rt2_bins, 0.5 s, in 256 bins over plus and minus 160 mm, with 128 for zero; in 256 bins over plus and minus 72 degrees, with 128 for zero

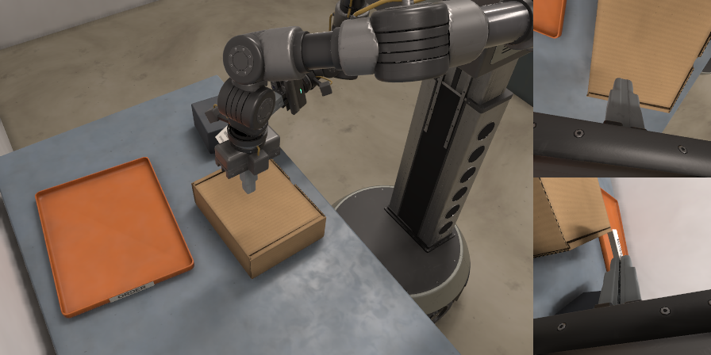R 478 -88 1006, 96 20 -20, 21 -1 98, 0. L 618 96 1033, 3 0 -100, -100 -3 -3, 0. Base. Camera 922 670 1805, -34 -56 -76, -85 53 -2

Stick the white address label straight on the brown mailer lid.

0 167 211 128 128 128 134 255 128 128 128 128 128 128 255 128 128 128
